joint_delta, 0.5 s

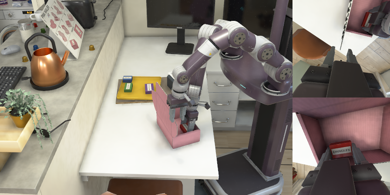R joints -32 55 11 95 -25 11 57, 435 38 54, 17 0 -99, -1 -100 0, 64. L joints -6 44 0 87 -1 45 -83, 541 149 229, 9 -1 -100, -100 0 -9, 40. Torso joints 710. Base. Camera 1055 1250 1164, -27 -79 -56, -93 35 -5

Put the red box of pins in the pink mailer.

R499533547445408475598515 B500500500
